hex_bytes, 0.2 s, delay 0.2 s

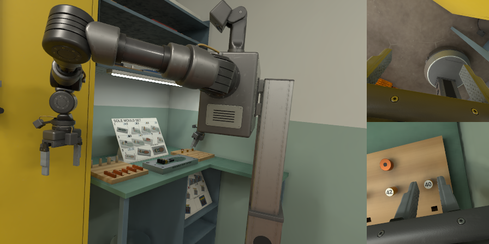R 107 346 1840, -33 91 24, 58 0 81, 31. L -374 239 738, 0 100 0, 33 0 94, 110. Base. Camera 409, 1 9 100, 100 -8 0

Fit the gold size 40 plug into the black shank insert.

7E77F683A800800800B8F800800800800800800000800800800
